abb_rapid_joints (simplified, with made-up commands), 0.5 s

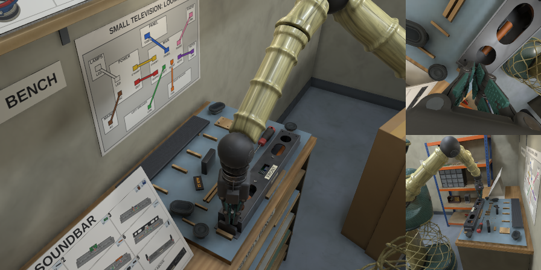R joints 128 11 46 104 126 53 154, 679 60 87, 0 0 -100, -100 -4 0, 8. Torso joints 569. Base. Camera 631 727 897, 15 -77 -62, -98 -18 -1
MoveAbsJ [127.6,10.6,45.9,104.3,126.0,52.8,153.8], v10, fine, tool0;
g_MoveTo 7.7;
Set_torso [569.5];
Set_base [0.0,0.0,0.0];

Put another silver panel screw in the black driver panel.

MoveAbsJ [127.4,10.6,46.0,104.3,125.9,52.8,153.3], v10, fine, tool0;
g_MoveTo 23.0;
Set_base [0.1,0.0,0.0];
